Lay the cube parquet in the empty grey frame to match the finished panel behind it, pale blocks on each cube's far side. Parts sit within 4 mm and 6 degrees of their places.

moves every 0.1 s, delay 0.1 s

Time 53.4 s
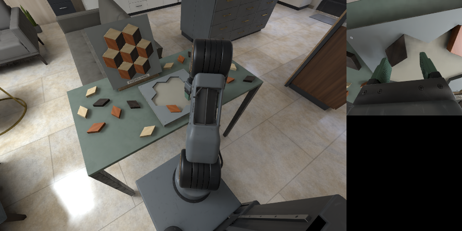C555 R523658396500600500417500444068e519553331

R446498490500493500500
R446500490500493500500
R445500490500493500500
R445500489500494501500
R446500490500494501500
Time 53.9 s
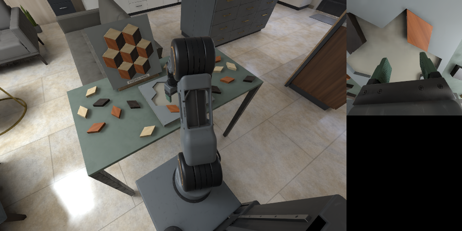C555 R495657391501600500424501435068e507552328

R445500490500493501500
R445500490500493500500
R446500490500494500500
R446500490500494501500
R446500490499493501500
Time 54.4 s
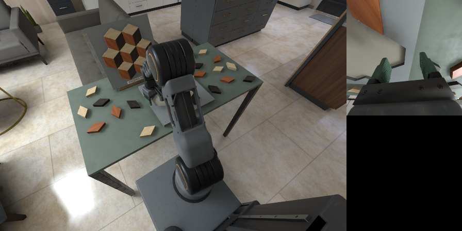C555 R467657386501600500432501427068e494554326

R445500489499493501500
R446500490500494500500
R446501490500494500500
R446503490500493501500
R446505490500493501500
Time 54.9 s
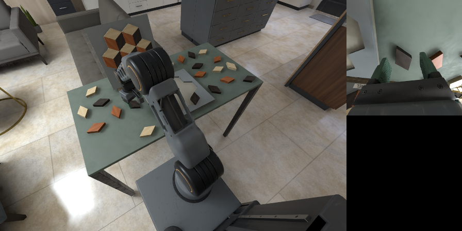C555 R436658380500600499443500418068e481561325

R448508490500494501500
R452511491500495500500
R460513492500495500500
R471512494500496501500
R483510497
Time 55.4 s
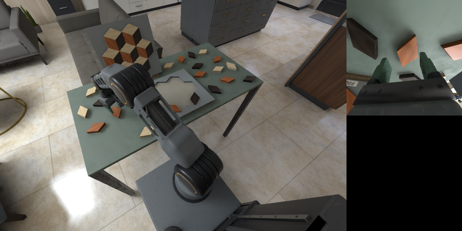C555 R414663376501600499450500413068e468573325

R492507499
R497503500
hold
hold
hold
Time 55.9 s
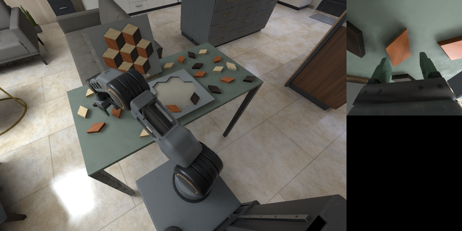C555 R411665375500600499451499413068e467575325

hold
R501496500
R501492500
R505492501500499500500
R509498501
R509504501
R506507501
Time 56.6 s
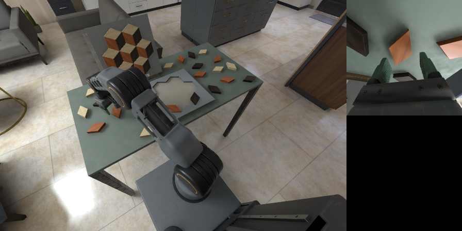C555 R414663375500600500452499412068e468573325

R503506501
hold
hold
hold
hold
R500506500
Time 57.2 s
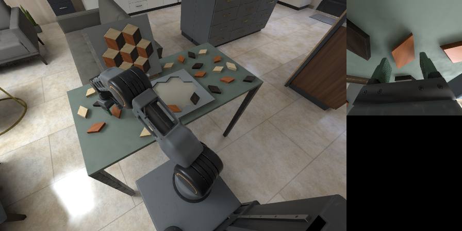C555 R414665376500600499452499413068e469573325

R501511500
R501511500
R500507500
hold
hold
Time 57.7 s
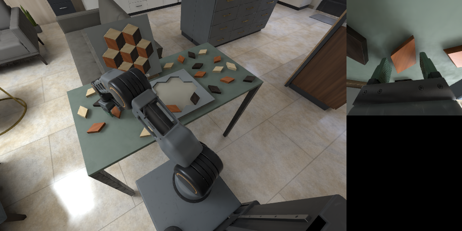C555 R415669376500600499452499413068e468575326

hold
R500500500500500500480
hold
hold
hold
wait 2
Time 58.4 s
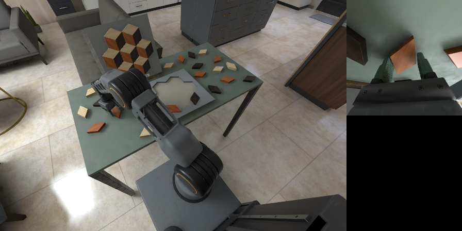C555 R414669376500600499452499413051e468575326

hold
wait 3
R501493500
R502485500
R508476501500499500500
R517472502500498499500
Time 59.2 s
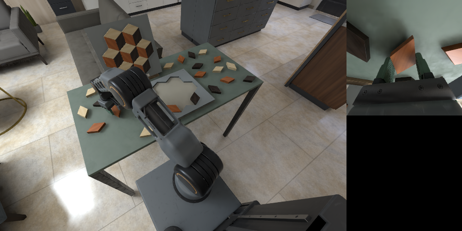C555 R416664376500600500452499412051e470572325

R533474505500496499500
R547481507500493500500
R555489509500492500500
R557496509500492500500
R558500509500492499500
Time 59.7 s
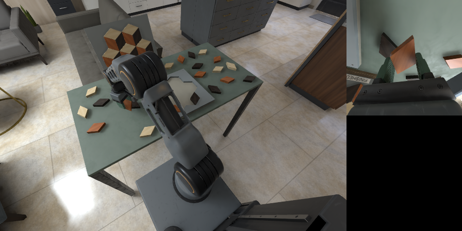C555 R439655379500600500462500407051e483558324

R559500509500491499500
R559500509500491499500
R558500509500492500500
R558500509500492500500
R559500509500492499500
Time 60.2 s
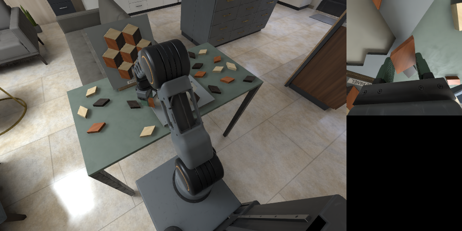C555 R469655384499600500477500403051e497552324

R558500509500492499500
R558500509500491499500
R558501509500491500500
R558502509500492500500
R556505509500492499500
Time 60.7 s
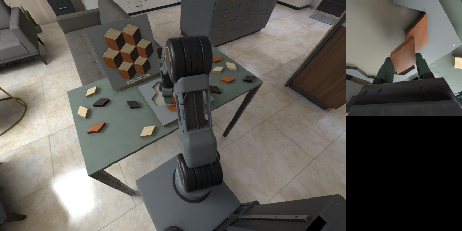C555 R502656389499600499493499400051e510550326

R552507508500492499500
R542507506501494499500
R532507505501496500500
R518506503500497500500
R508504502
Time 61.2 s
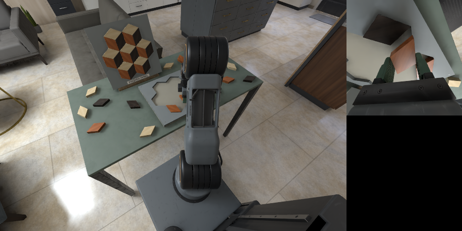C555 R519659391499600500502500400051e519552329

hold
R501500500
hold
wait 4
R500504500
R500507500
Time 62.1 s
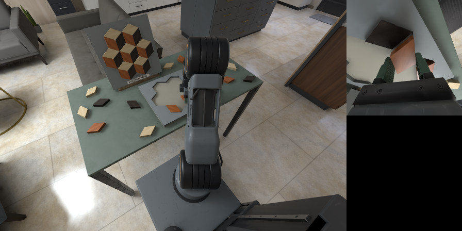C555 R520660392500600500502500400051e519552330

R500511500
R500512500
R502510499
R504507498
hold
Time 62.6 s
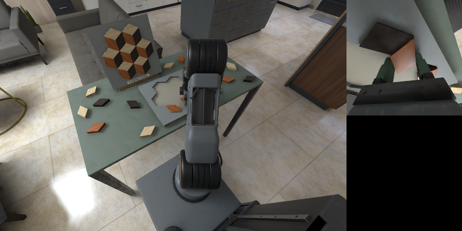C555 R520665391499600500502500400051e520554332

R502502500
hold
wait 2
R501500500500500500510
R501500500500500500507
hold
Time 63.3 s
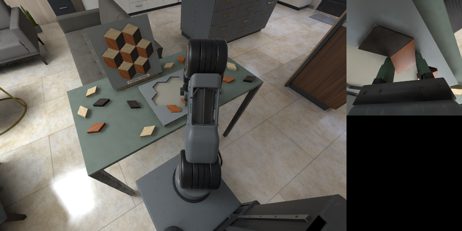C555 R521666391499600500502500400051e520555332

hold
hold
hold
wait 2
R499495500500500500510
R498490500
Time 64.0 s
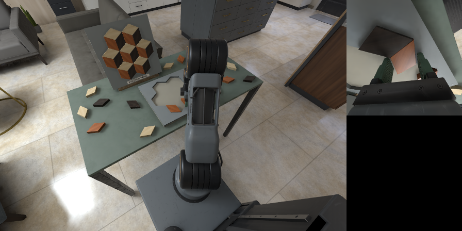C555 R521666391499600500502500400058e520554332

R491485499
R482483499
R468485499
R456489499500499500500
R449494499
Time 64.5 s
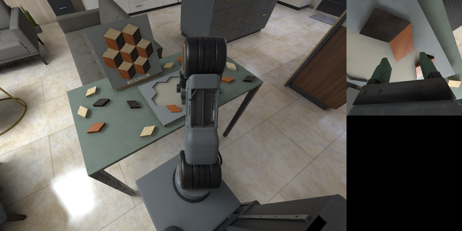C555 R511659391500600500502500400068e514551328

R447497499
R447500499500499500500
R447500498
R447500498
R448500499
